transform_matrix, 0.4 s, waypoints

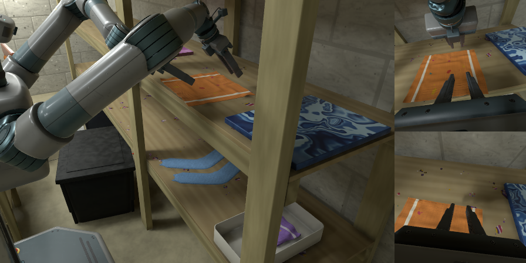R 788 -217 544, 61 -9 -79, -15 -99 0, 36. L 600 -190 544, 81 -12 -57, -15 -99 0, 36. Base. Camera 66 -1037 878, 49 73 -47, 83 -56 0
right matrix: 0.781 -0.146 0.607 0.788 -0.114 -0.989 -0.091 -0.217 0.614 0.002 -0.789 0.544; gripper: 0.036
left matrix: 0.569 -0.146 0.809 0.600 -0.082 -0.989 -0.120 -0.190 0.818 0.002 -0.575 0.544; gripper: 0.036
base: 0.000 0.000 0.000

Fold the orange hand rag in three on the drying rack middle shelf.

right matrix: 0.779 -0.165 0.605 0.790 -0.131 -0.986 -0.101 -0.217 0.613 0.000 -0.790 0.496
left matrix: 0.568 -0.163 0.807 0.601 -0.093 -0.987 -0.134 -0.184 0.818 0.001 -0.575 0.496
